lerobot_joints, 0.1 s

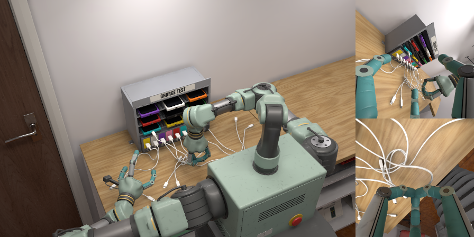R joints 83 12 -90 106 118 -110 -57, 421 16 83, 1 0 -100, -100 -10 -1, 0, tips 0 -6 133, 7 4 131, -6 5 133. L joints 45 80 -91 129 -74 -42 -27, 445 244 150, 82 -58 0, 0 0 100, 110, tips 0 63 147, 55 -32 147, -55 -31 146. Torso joints 391. Base. Camera -544 495 1253, 69 -30 -66, -42 -91 -3
{"right_j1.pos": 83.0, "right_j2.pos": 12.5, "right_j3.pos": -89.7, "right_j4.pos": 105.7, "right_j5.pos": 118.2, "right_j6.pos": -110.1, "right_j7.pos": -56.8, "right_grip.pos": 0, "right_thumb_x.pos": 0.0, "right_thumb_y.pos": -6.2, "right_thumb_z.pos": 133.4, "right_index_x.pos": 6.7, "right_index_y.pos": 4.0, "right_index_z.pos": 131.0, "right_middle_x.pos": -5.9, "right_middle_y.pos": 5.1, "right_middle_z.pos": 133.2, "left_j1.pos": 45.1, "left_j2.pos": 79.6, "left_j3.pos": -91.1, "left_j4.pos": 129.1, "left_j5.pos": -73.5, "left_j6.pos": -42.4, "left_j7.pos": -26.7, "left_grip.pos": 77, "left_thumb_x.pos": 0.0, "left_thumb_y.pos": 63.1, "left_thumb_z.pos": 146.7, "left_index_x.pos": 54.6, "left_index_y.pos": -31.6, "left_index_z.pos": 146.7, "left_middle_x.pos": -54.7, "left_middle_y.pos": -31.2, "left_middle_z.pos": 146.4, "t1.pos": 391.3, "forward.pos": 0.0, "left.pos": 0.0, "turn_left.pos": 0.0}

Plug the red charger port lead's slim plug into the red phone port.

{"right_j1.pos": 86.0, "right_j2.pos": 13.8, "right_j3.pos": -86.6, "right_j4.pos": 111.3, "right_j5.pos": 124.6, "right_j6.pos": -114.4, "right_j7.pos": -70.1, "right_grip.pos": 0, "right_thumb_x.pos": 0.0, "right_thumb_y.pos": 5.9, "right_thumb_z.pos": 123.8, "right_index_x.pos": -4.0, "right_index_y.pos": -2.1, "right_index_z.pos": 121.6, "right_middle_x.pos": 8.8, "right_middle_y.pos": -5.3, "right_middle_z.pos": 119.7, "left_j1.pos": 45.2, "left_j2.pos": 79.6, "left_j3.pos": -91.1, "left_j4.pos": 129.1, "left_j5.pos": -73.4, "left_j6.pos": -42.3, "left_j7.pos": -26.8, "left_grip.pos": 77, "left_thumb_x.pos": 0.0, "left_thumb_y.pos": 63.0, "left_thumb_z.pos": 146.8, "left_index_x.pos": 54.9, "left_index_y.pos": -31.6, "left_index_z.pos": 146.2, "left_middle_x.pos": -55.2, "left_middle_y.pos": -31.5, "left_middle_z.pos": 146.3, "t1.pos": 391.1, "forward.pos": 0.1, "left.pos": 0.0, "turn_left.pos": 0.0}
